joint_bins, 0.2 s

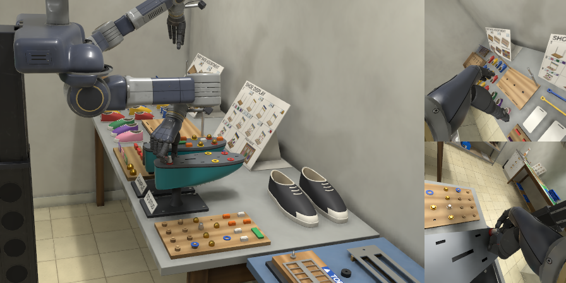R joints -2 89 -105 77 114 -109 -147, 344 -28 155, -4 -4 -100, -69 -73 5, 10, tips 18 29 106, 18 65 108, 7 44 74, -10 40 66, -22 39 59. L joints 56 100 -57 54 44 -104 54, 539 559 429, -1 0 -100, -34 -94 1, 96, tips 15 12 123, 21 -106 124, 4 -106 125, -13 -107 122, -28 -104 102. Torso joints 644. Base. Camera -42 -1451 753, 33 88 -33, 94 -33 6

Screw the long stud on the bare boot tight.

131 113 145 128 111 115 133 29 128 128 128 128 128 128 128 128 128 128 128 128 128 128 128 128 127 128 129 128 128 129 255 128 128 128 128 128 128 128 128 128 128 128 128 128 128 128 130 128 128 128
